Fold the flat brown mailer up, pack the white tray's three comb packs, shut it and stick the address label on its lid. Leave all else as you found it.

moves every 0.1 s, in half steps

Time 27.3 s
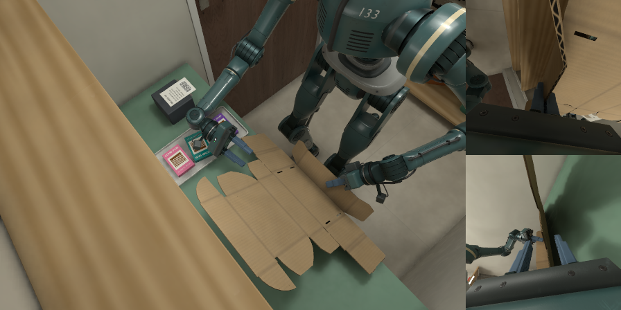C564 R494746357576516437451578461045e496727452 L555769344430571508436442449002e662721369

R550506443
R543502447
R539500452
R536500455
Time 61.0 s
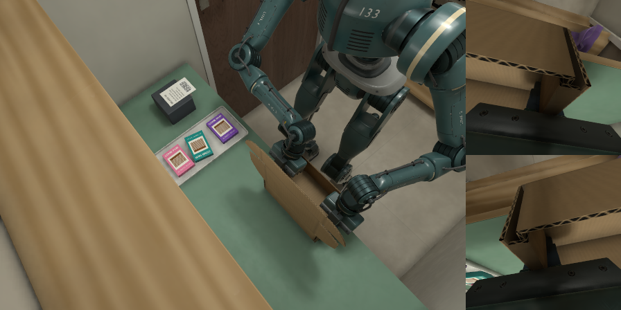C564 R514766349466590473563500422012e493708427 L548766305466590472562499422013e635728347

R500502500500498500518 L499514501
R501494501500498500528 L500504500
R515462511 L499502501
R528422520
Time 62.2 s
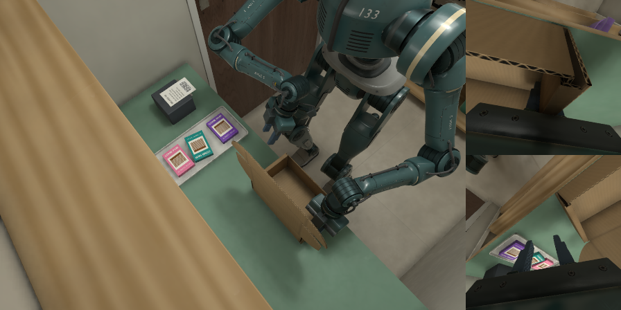C564 R507742378466593488520495402040e478701439 L535766303465590473562500421013e625730345

R436508588500562489540e442454569 L427500490
R434512586499564486540e448456577 L426500492499500501500
R433516582499564486532e463478585 L429500492
R433522582499566486500e477500593 L433500493
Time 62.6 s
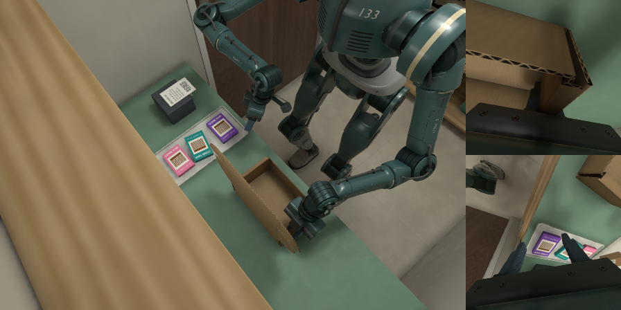C564 R492744396473596502472495404075e467693455 L520766302465590473562500421013e609731343

R433526579500568489500e486508595 L459500495
R433528577500568489500e493506594 L486500498499500501522
R433528577499568486500e498502593
R435526571498564487500e502498586 L501494501
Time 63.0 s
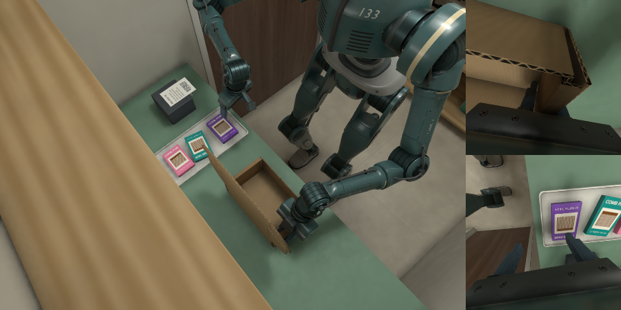C564 R478750413486598513428499430085e465694476 L516765301465590473562500421030e604730343

R459516544500540494500 L509462508503500497500
L518426513504500496500
R500500500500500500500 L522408515505500494500
R501500499 L522408517505502494500
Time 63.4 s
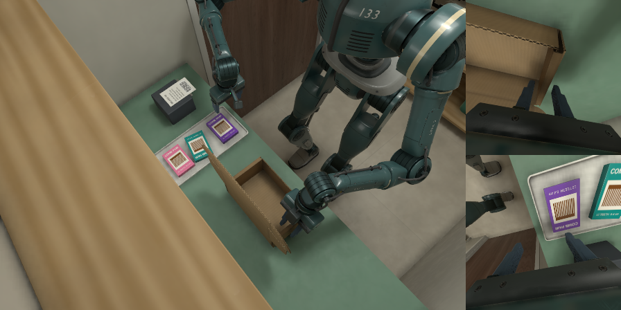C564 R475751417490599514421500439085e466693483 L520750304468591475561500421035e604728340

L521412519504516501500
L521420519505532510500
L522426517503542514500
L522428520502548518500
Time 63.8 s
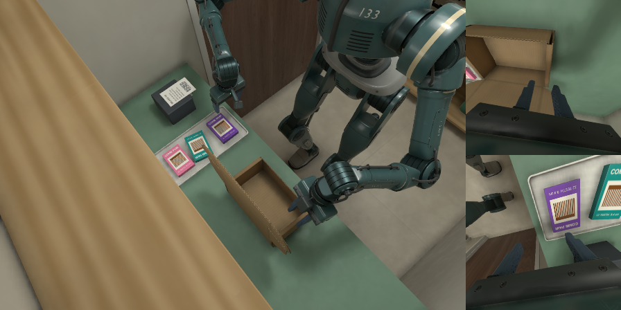C564 R475752416490599514421500439085e466694483 L524733308456589487540506409035e608724335

L521428522502550521500
L522430520502550521500
L522428520502550521500
L524430522504550520500e522476476
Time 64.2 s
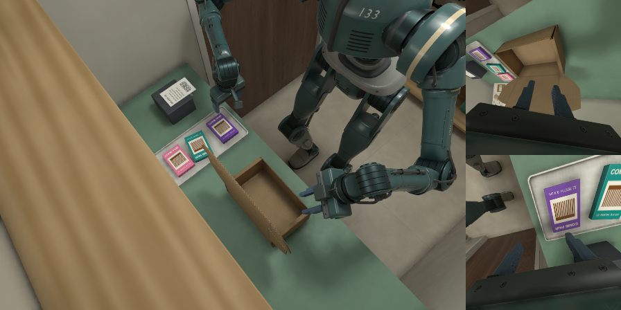C564 R475752416490599514421500439085e466694483 L529717313442581508503511401035e615721331

L525430523504550520500e524468471
L525428523504550520500e527460468
L525428523504550520500e523458469
L525432520504546520500e517460472
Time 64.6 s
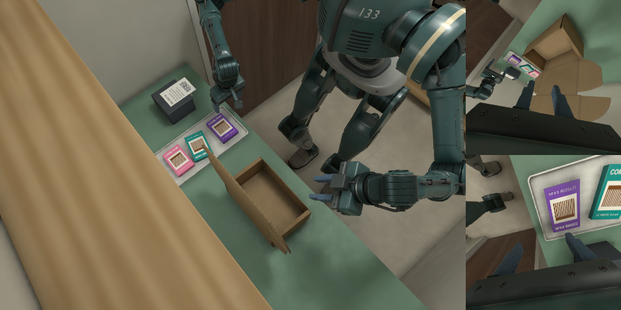C564 R475751416490599514421500439085e466693483 L534704317438573529469511406035e620713325

L518458513502530513500e511476483
L506486505
hold
hold
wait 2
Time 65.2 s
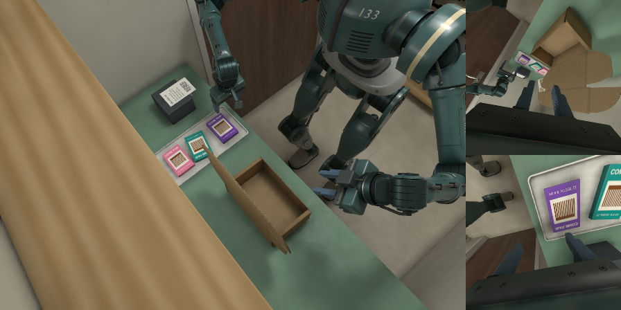C564 R475752416490599514421500439085e465694483 L536698319438569538456510411035e621710322

L500502500
hold
hold
hold
B502502500
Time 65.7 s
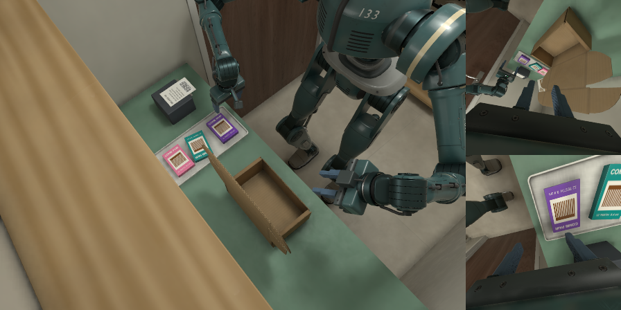C564 R475752416490599514421500439085e466694483 L536698319438569538456510411035e621710323

B507508501
L499502499 B513517502
B519524503
B523528504
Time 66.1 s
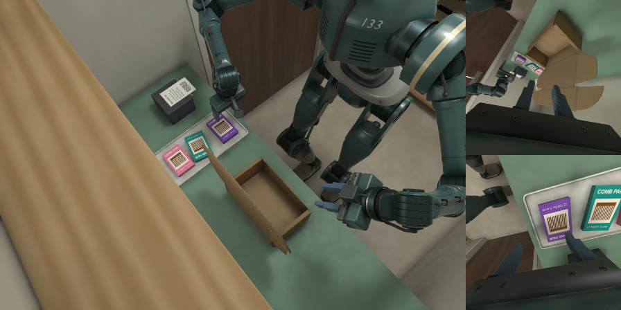C564 R475752408490599514421500438085e465694474 L537698311438569537457510410035e622710315

B524529504
B522526503
B517520502
B510513501
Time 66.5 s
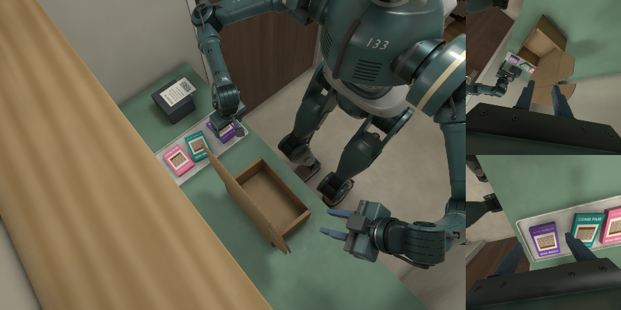C564 R475752392489598514422500438085e465694458 L538699295438569537458510410035e623710301

hold
hold
hold
hold
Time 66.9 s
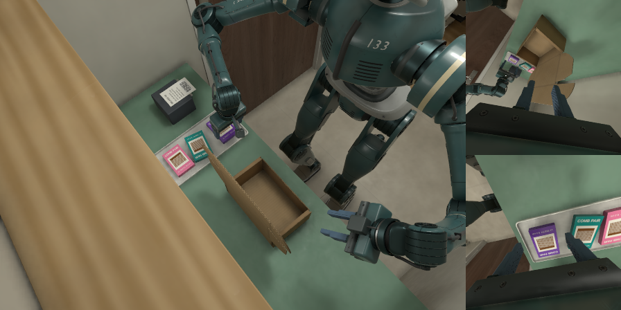C564 R475752391489599513422500438085e465694457 L538698294438569537458510410035e623710299

hold
hold
hold
R482516525
